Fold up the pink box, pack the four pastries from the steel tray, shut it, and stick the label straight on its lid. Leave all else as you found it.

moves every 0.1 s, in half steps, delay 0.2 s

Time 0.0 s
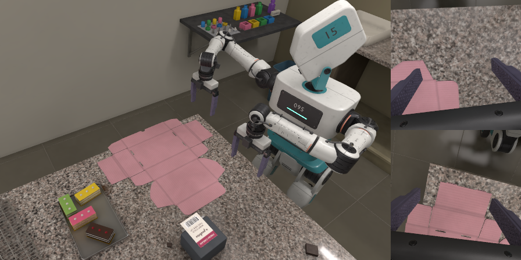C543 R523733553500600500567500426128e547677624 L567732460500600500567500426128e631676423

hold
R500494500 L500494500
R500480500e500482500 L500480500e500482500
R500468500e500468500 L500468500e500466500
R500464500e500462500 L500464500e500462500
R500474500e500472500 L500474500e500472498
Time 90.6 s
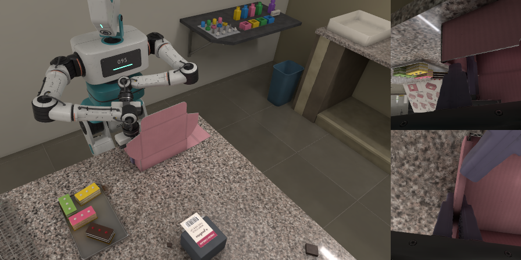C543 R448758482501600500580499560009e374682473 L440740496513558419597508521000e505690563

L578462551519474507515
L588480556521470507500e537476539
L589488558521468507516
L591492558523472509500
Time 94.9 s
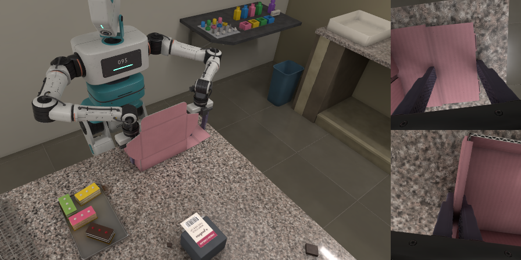C543 R448758482501600500580500561009e374683473 L517760538496600498579504561074e535696613

L478470481
L475472479
L473476476496500503506
L471480474
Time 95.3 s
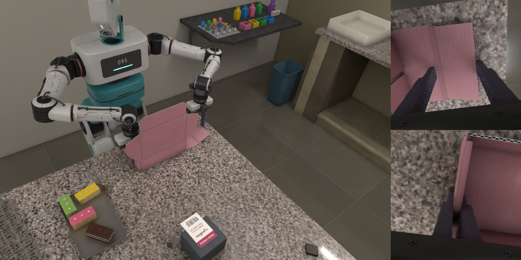C543 R448759481500600500580500560009e373683473 L516755537496600498579505561074e535694611

L473484476493502509490
L491490491486502516500
L511500506481502524482
L531498522481500526500
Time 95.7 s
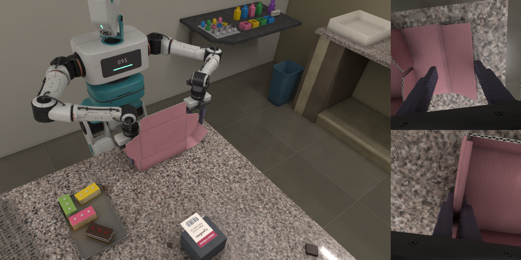C543 R448759481501600500580500560009e374683473 L513748535495600497579506561065e535692610

L535500525481500524496
L532516520486500518500
L524536515492500511500
L515550508497500506500e497512520
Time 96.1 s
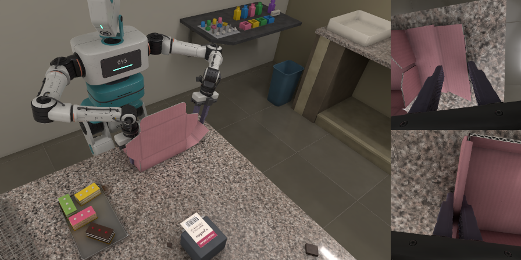C543 R448759481501600500580500560009e373683473 L519748540479596483577527558045e536695626

L506552503e498508512
L493532491
L482506482500500500495
L480482481500500500500
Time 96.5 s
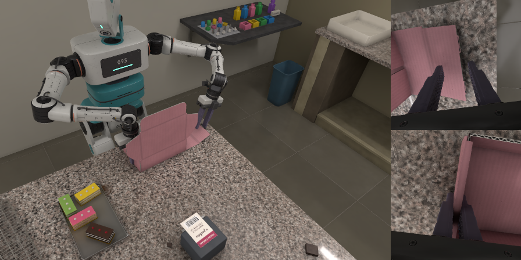C543 R448759481501600500580500561009e374683473 L522758542475595481575532558045e535698629

L489464489500500500485
L487460488500500500500
L484468484500500500481
L476492481
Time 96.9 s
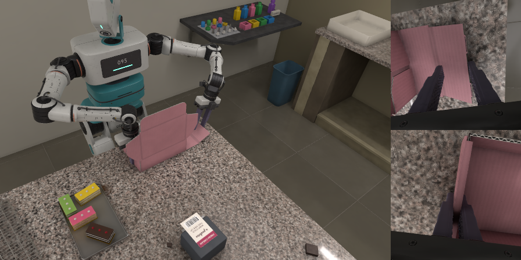C543 R448759481501600500580500561009e374683473 L519754539475595481575531558041e535697626

L473516478500500502493
L471532476
L475534477500500502496
L489522489
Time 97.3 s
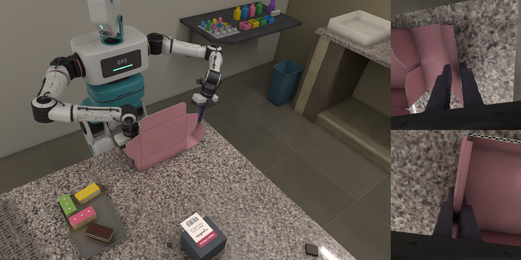C543 R448759481501600500580500561009e374683473 L514751536475595481575531558017e536696623

L504516501502500500487
L510504503500500500500
hold
hold
